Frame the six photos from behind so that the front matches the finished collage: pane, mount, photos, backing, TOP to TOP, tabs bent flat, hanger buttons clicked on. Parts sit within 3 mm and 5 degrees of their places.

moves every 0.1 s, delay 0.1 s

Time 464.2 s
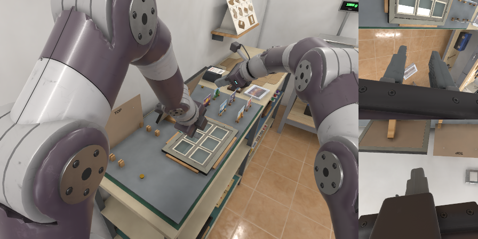C539 R537593426446563556445524420000e566537328 L518611381534581548546441567040e485511311

B508449528
B508443532
B509440534
B509440534
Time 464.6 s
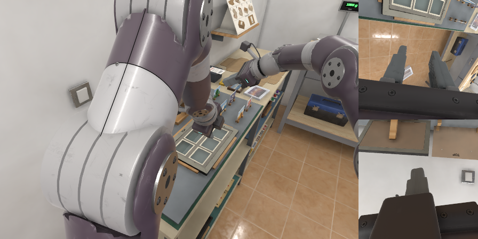C539 R546593428441562552451523416000e579537332 L531611381529581551541441570040e499511310

B509443532
B508449528
B506458523
B504470517
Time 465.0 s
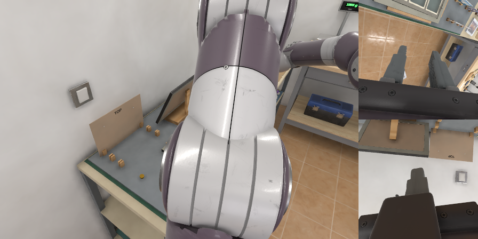C539 R554593432437562546459523412000e595537338 L543611383524581553534441574040e518511309

B503482510
hold
B502497503
B505493506
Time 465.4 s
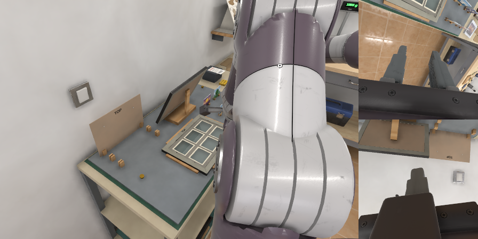C539 R556593433435562543462523410000e601537341 L547611385522581554531442575040e524511309

B509486511
B512481514
B515476518
B518472522
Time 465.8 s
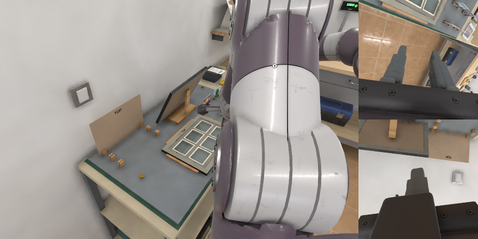C539 R554593436434563542465524409000e603537347 L547611387521581555529441575040e528511312

B521468525
B524464528
B527461532
B530457535
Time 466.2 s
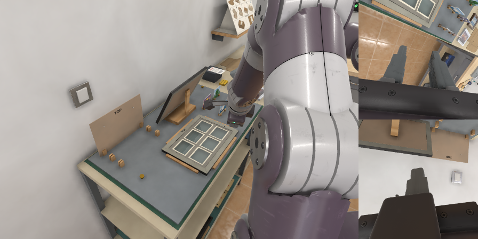C539 R554593445431562537472523407000e609537359 L550611396517581556523441577040e537511319

B532453537
B534450539
B536448541
B537446543
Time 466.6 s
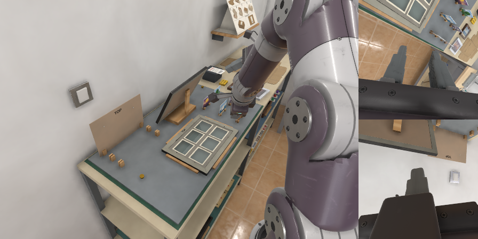C539 R552593459427563529482523404000e616537379 L553611409511581558515441580040e548511331

B539444545
B540442546
B541441547
B542440548
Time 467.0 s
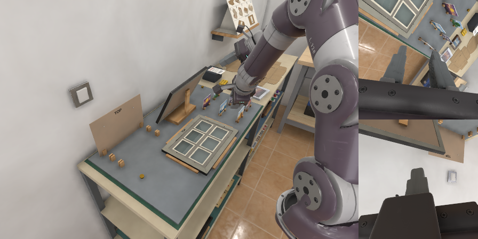C539 R547593474424562519495523403000e621537404 L555611425503581559504441581040e560511348

B542440548
B542440548
B542440548
B541441547
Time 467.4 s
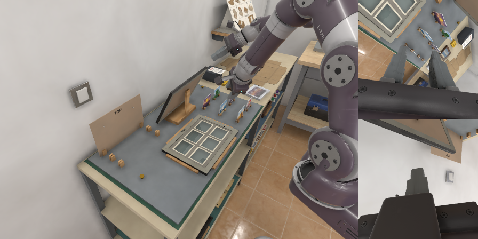C539 R539593490422562507510523403000e622537432 L554611443494581558492441581040e571511367

B540442546
B539444545
B537446544
B536448542
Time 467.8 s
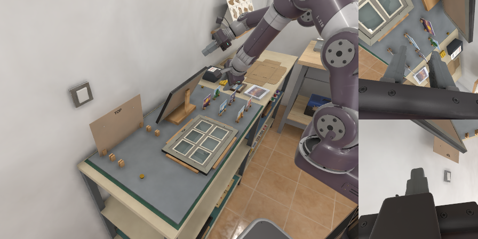C539 R530593505422562496523523406000e620537458 L551611460486581557481441579040e578511387

B534450539
B532453536
B529457534
B527461532
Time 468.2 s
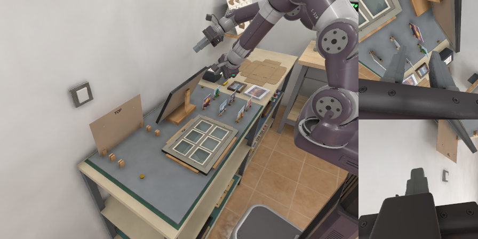C539 R519593517423562486536523410000e614537485 L546611476478581554470441575040e583511408

B524464529
B521468525
B518473521
B515477518
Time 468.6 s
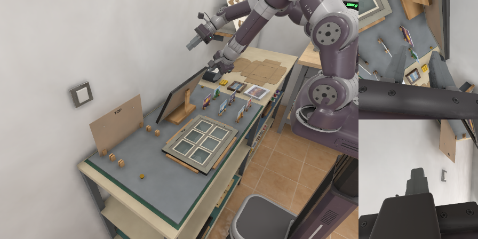C539 R511593523425562480543523413000e610537496 L542611484474581553464441573040e584511417

B512481514
B509486511
B505492507
hold
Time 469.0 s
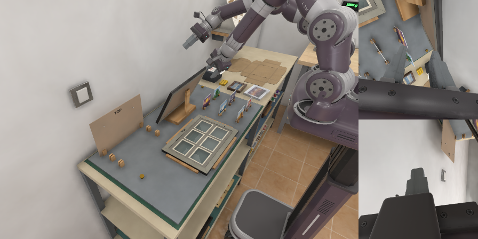C539 R507593526425562476546523415000e607537504 L539611489472581551461442571040e584511424

hold
hold
hold
hold
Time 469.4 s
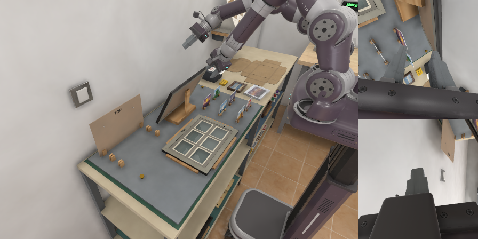C539 R507592526426562476547523415000e607537505 L539611488472581551461441571040e584511425

hold
hold
hold
hold
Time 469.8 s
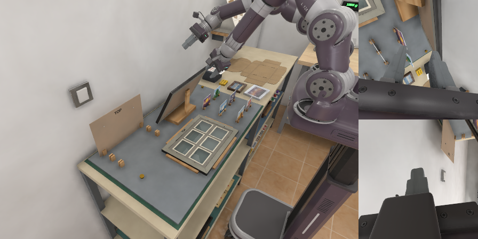C539 R507593526426562476547523415000e606537505 L539611489472581551461441571040e584511425

R505499496502498500540 L502500498500501500540
R510500493505496501540 L502501498500502501540
R518502490510493501540 L503503496499505501540
R525503487515488501525 L505504495499507501514
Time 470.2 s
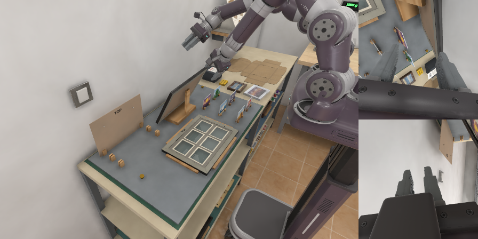C539 R508593525426563476549527417037e608535504 L539611488472581552462441572078e584511425

R530505486520483501500 L506507493499509501500
R533509486524479502500 L506509492499512502500
R537514488528474502500 L507511490499515502500
R539518491532469501500 L509512489499517503500
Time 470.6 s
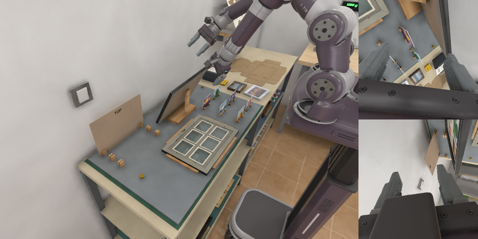C539 R520596519429567478564549441062e614525500 L541614486478581554474442577092e582512424

R539521494535465501500 L510513488499518503500
R538524495535463501500 L510515487500518502500
R536526498534461501500 L511515486501518502500
R534527500534460500500 L511515486502519502500
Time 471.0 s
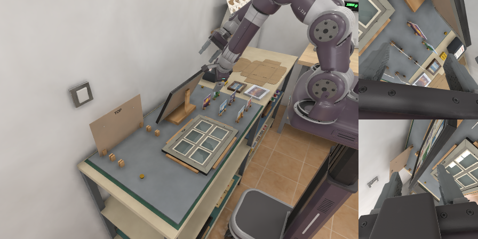C539 R536605517437576482576565508062e620520497 L545621481489581557497443582092e578515423

R532528502533459500500 L511515486503519502500
R529529503531459499500 L511516486504518501500
R527531504529458498500 L511516486506518501500
R525532505528457498500 L511516485507518501500
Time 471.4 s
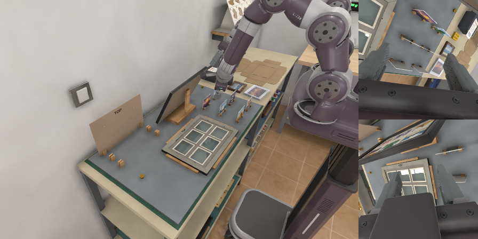C539 R549617518446583486548544576062e623521497 L549628475504579561522439576092e571520421

R522533506527456498500 L512515485508517502500
R519534507526456497500 L512515486510516502500
R515534508524457497500 L511515486511514501500
R511534507521459497500e488521507 L511514486511513501500
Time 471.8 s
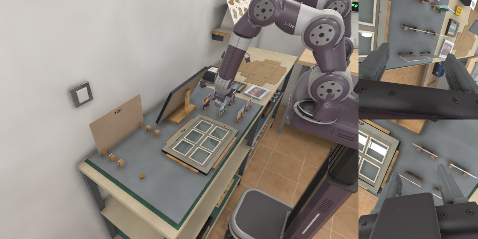C539 R558632520458590490488505599062e621529499 L554635469519571568542432560092e563529418

R506533506518463497500 L510512488511511501500
R502530506515468497500 L508510490510509501500
R499526505512475497500 L506507492508506501500
R496521504509481498500 L506506494506504501500
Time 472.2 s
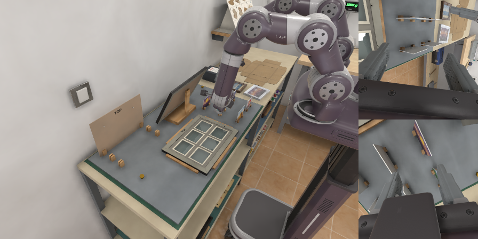C539 R561648524467594494433481572062e615541503 L558641463531559575552424538092e554541413

R496515502506487499500 L505504496504503501500
R497509501503492500500 L503502497503502501500
R499504501
hold
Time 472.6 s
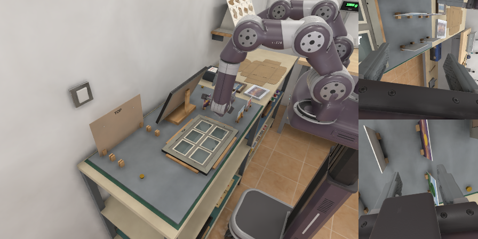C539 R559654525470595496421478557062e613545503 L559643462533555577554422532092e553544411

R502499499500500500500
hold
R500499500500500500460
R497501501498500499500
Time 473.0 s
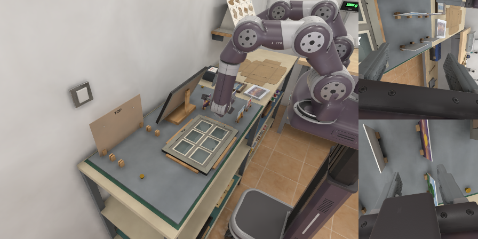C539 R559655525470595496421478557062e613545503 L559643461533554577554422531092e553544411

R494504502495500498500
R489508505491500497500
R485512507487500497500
R483514507486499497500
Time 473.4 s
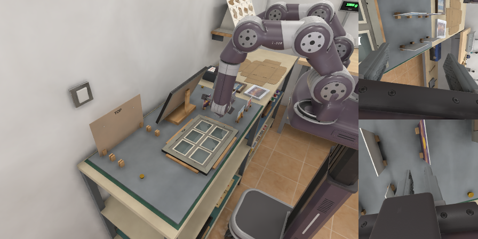C539 R556657526473596488420484558022e610550506 L559643461533554577554422531092e553544411

R484514505487499497500
R489517500492500498500
R493519496496500499500
R495517494
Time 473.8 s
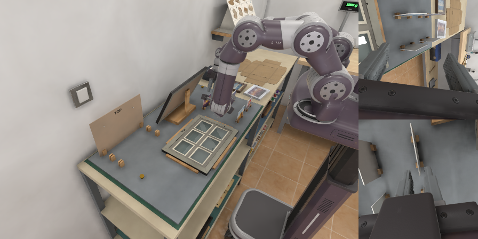C539 R549664528478593471419499559022e606567512 L559643462533555577554422532092e553544411

R497514494
R499508497
hold
hold
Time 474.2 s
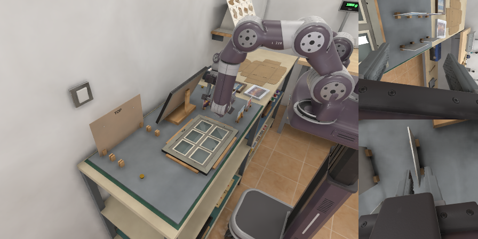C539 R547670526479593470419500559022e605574512 L559643461533554577554422531092e553544411

hold
hold
R501499499
R501499498
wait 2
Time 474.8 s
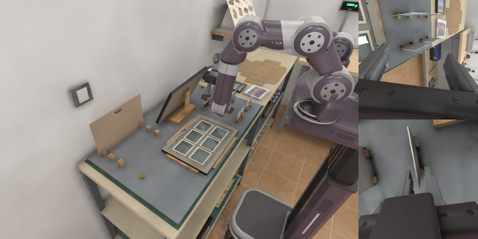C539 R547670526478593470419500559022e605574512 L559643462533554577554422531092e553544411

hold
R501498499500500500478 L501499500500500500488
hold
hold
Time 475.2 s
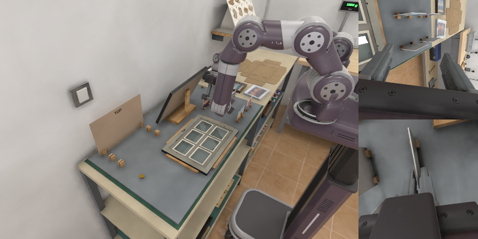C539 R547670526478593470419500559001e605574512 L559643462533554577554422531080e553544411

hold
R502495501
R503486503
R504480504
R505478505
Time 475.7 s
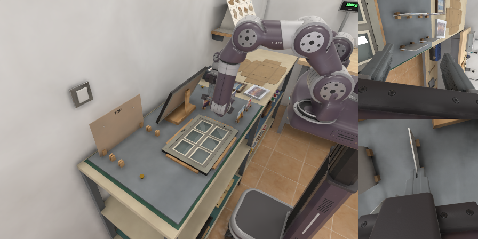C539 R548668527478593470419500559001e605571512 L559643462534554577554422531080e553544411

R504483504
hold
R501497500
hold
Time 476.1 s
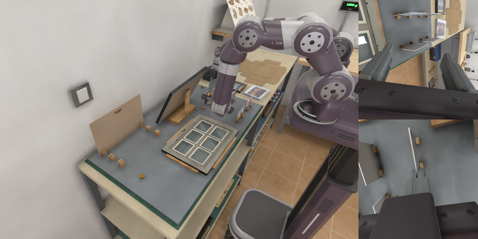C539 R549661528478593470419500559001e606566512 L559643462534554577554422531080e553544411

hold
R505493497500501500500 L502500499500500500512
R508485494499503499500 L502500500
R511477489497508497500
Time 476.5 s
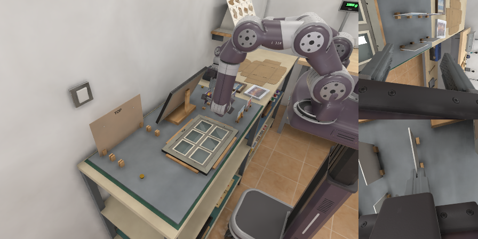C539 R550659528478593470420500560001e607562512 L559643462534554577554422532092e553544411

R514474485496514495500 L502500501
R515473483494520493500
R515476482492526491500
R515479480490532489500 L501500501
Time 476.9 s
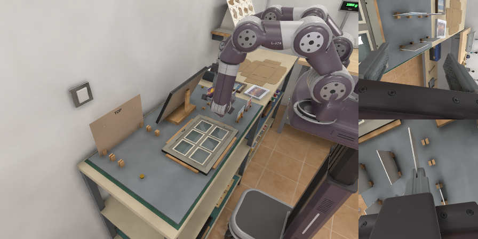C539 R554650522478593469433509574001e609551509 L559643462534554577554422531092e553544412

R515480478489537487500 L502501502
R514483477488541484500 L502501503
R513485476486544483500 L502501503
R512488477486545483500 L502502503
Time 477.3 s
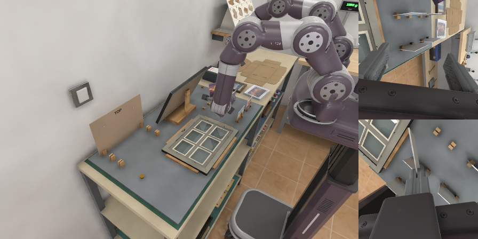C539 R560642514478592467484530594001e613539505 L560644463534554577554422531092e553545413

R511490478486545482500 L503502503
R510492479486545481500 L503502504
R509493480487545481500 L503502504
R509495480487544481500 L503503504
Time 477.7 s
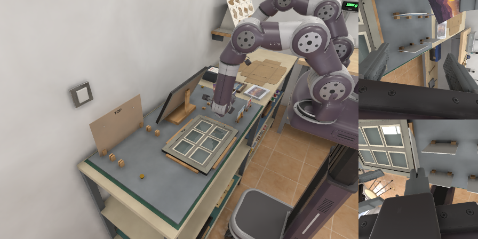C539 R565637503478590463562542566001e615531500 L561645465534554577554422531092e553546415

R508496480486544481500 L503503504
R507498481486544480500 L503502504
R506499483487544480500 L503502504
R505500483487544479500 L503502504
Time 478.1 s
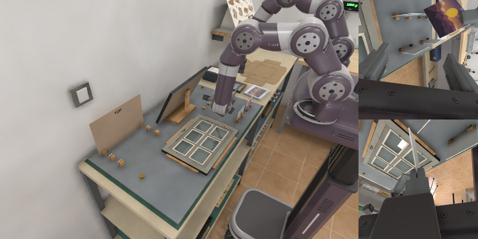C539 R567636495478589459595529512001e615529498 L561646467534554577554422531092e553547416

R504501483487544479500 L503502504
R503502484487543479500 L502502503
R502503485487543478500 L502501502
R500505486487543478500 L502501502
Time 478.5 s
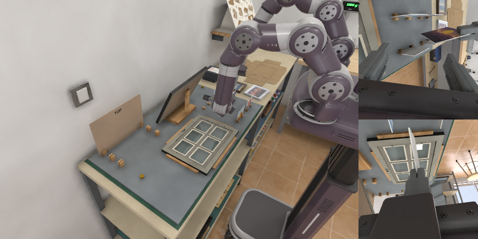C539 R569637488479587456580489441001e613528496 L562648469534554577554422531092e554549418

R499507487487543478500 L502501502
R498507489488541478500 L502501502
R497508491489538479500 L502500502
R495509493490533482500 L502500502
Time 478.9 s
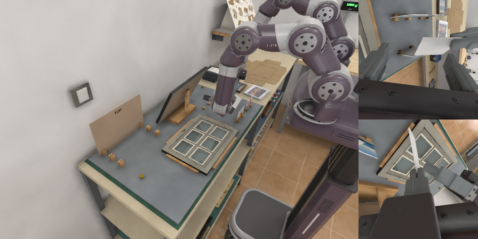C539 R568640483479585453530459414001e610530495 L562648469534554577554422531092e554549419

R493509495492528484500 L502500501
R493509498493523487500 L502500500
R494508499495518490500 L502500500
R496505500497512494500 L502500501
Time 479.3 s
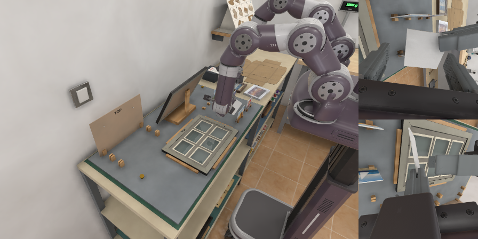C539 R564644481479584450480447418001e606535496 L563649470534554577554422531092e554550419

R498503500498507497500
hold
hold
R501499500500500500500
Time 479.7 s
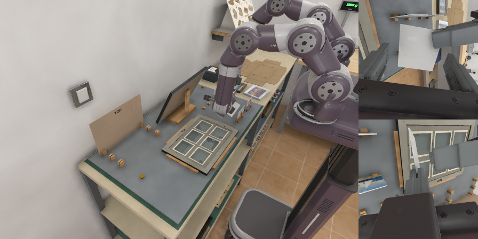C539 R563646481479584450467445423001e605537496 L563649470534554577554422531092e554550420

hold
hold
L504502504
L507505507500499499500
L508506509
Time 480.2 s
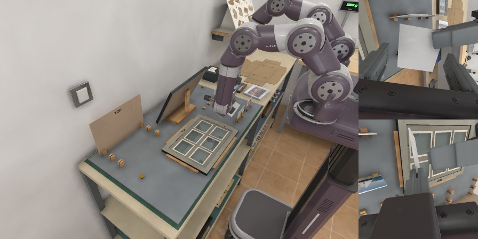C539 R563646481479584450466445423001e605537496 L564650472534554577554422532092e554550420

L507506509
L505505508
L503503506
L502501503
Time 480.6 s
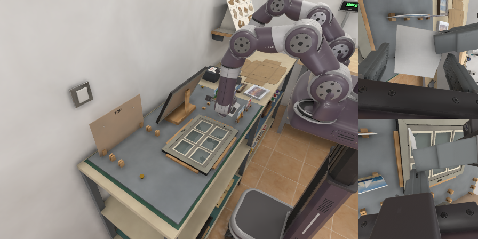C539 R563646481479584450466445423001e605537496 L566653475534554577553422532092e556553424

hold
hold
L501499500500500500481
hold
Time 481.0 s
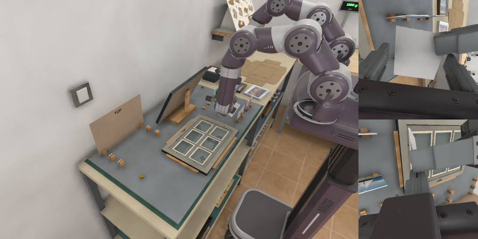C539 R563646481479584450466445423001e605537496 L566653476534554577553422532091e556554425

hold
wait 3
R501499499500500500540
R501499499500500500540
R501499500500500500540
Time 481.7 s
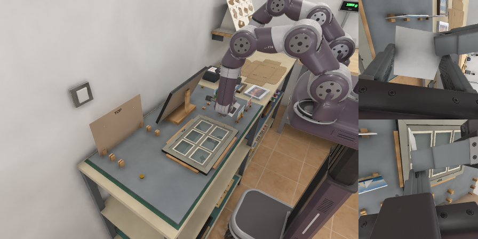C539 R563646481479584450466445423018e605537496 L566653476534554577553421532076e556554425

R501499500500500500521
hold
hold
R503496502
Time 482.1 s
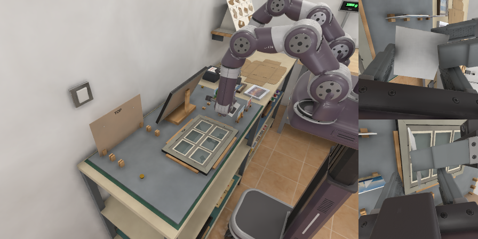C539 R563646481479584450466445423061e605537496 L566653476534554577553421532076e556554425

R506490507
R515485513502497501500
R526485520504492503500
R537489525507485506500 L500499499499498500500
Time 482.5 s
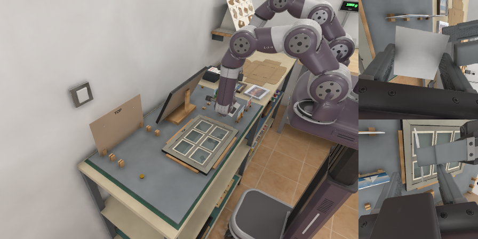C539 R567642485479585451470447421061e608533497 L566653476534554577553421532076e556554425

R544495527511479509500 L499499498498496501500
R550503527514473511500 L497499495495492502500
R554509527516468512500 L494498492492487503500
R554513526517465513500 L488499488488481503500
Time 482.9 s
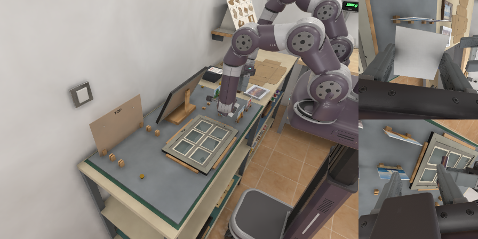C539 R586641497481589459506460409061e618526503 L565653475525559577551424541076e557551424

R551516523518465513500 L481500483484475503500
R546517520518466513500 L473502477480470502500
R540517517517467512500 L465504470478465500500
R531516512515472510500 L458507464478462499500
